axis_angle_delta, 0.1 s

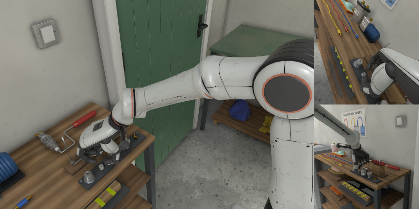R 625 -1 33, -1 -1 -100, 91 42 -1, 10, tips 24 44 155, 25 90 156, 9 62 105, -14 57 93, -31 56 85. Camera 204 350 696, 38 -69 -62, -88 -47 -2

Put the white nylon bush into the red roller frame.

position: 0.2 0.0 -0.3; rotation: -0.34 -0.93 -0.12 0.4; gripper: 1.1; thumb: 0.0 0.0 0.0; index: 0.0 0.0 0.0; middle: 0.0 0.0 0.0; ring: 0.0 0.0 0.0; little: 0.0 0.0 0.0
